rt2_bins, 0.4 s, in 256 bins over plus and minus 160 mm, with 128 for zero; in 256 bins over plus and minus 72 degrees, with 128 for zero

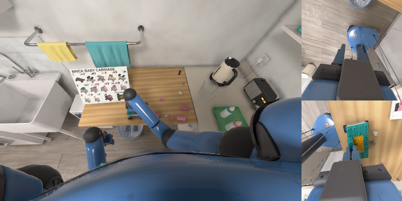R 449 46 109, 0 0 -100, 99 -14 0, 9. L 265 234 91, 0 0 -100, 0 -100 0, 40. Base. Head -10 59. Camera 97 -12 833, 51 -9 -86, -17 -99 0

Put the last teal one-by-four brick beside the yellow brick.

0 129 128 120 128 128 128 255 128 128 128 128 128 128 145 128 128 128 128 128
